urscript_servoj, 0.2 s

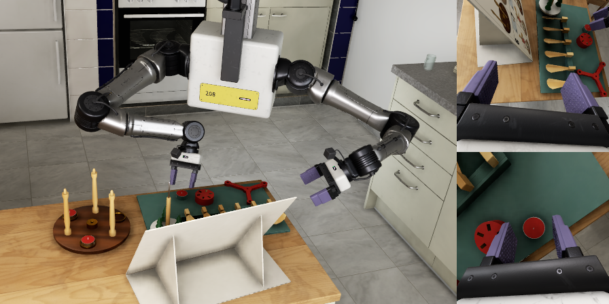R joints 78 28 -113 139 -147 94 117, 352 -89 64, 51 -1 -86, -1 -100 1, 54. L joints 36 72 -35 108 120 -57 129, 485 323 212, 27 -79 -55, -94 -35 5, 94. Torso joints 472. Base. Camera 1898 264 1101, -86 -12 -50, -18 98 9
servoj([1.3550, 0.4965, -1.9707, 2.4186, -2.5610, 1.6445, 2.0373]) # right
rq_move(109) # right
servoj([0.6244, 1.2591, -0.6126, 1.8924, 2.0935, -0.9905, 2.2514]) # left
rq_move(0) # left
set_torso([0.472])
set_base([0.000, 0.000, 0.0000])

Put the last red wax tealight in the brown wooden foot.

servoj([1.3521, 0.4948, -1.9706, 2.4179, -2.5636, 1.6435, 2.0391]) # right
servoj([0.6234, 1.2591, -0.6125, 1.8923, 2.0938, -0.9897, 2.2504]) # left
set_base([0.000, 0.000, 0.0001])
